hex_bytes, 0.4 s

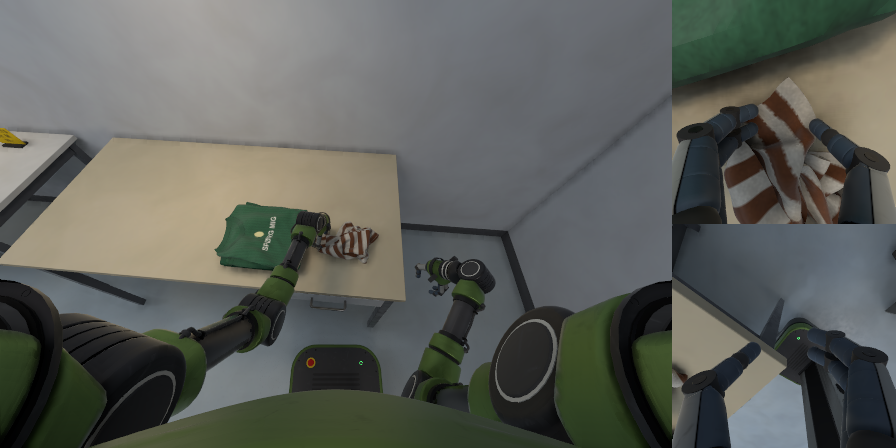R 333 847 285, -4 100 2, 65 4 -76, 51, tips 0 -35 146, 12 33 147, -12 34 146. L -62 897 496, -1 100 -1, 43 2 90, 56, tips 0 37 145, 12 -36 146, -12 -36 146. Base. Head 0 57. Camera 1714, 0 84 54, 100 0 0

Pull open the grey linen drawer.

80080080080080080096A8008008008008008008008008007FE7FA80F800800800CE58007967FB8008697F38008687F3800800800800800
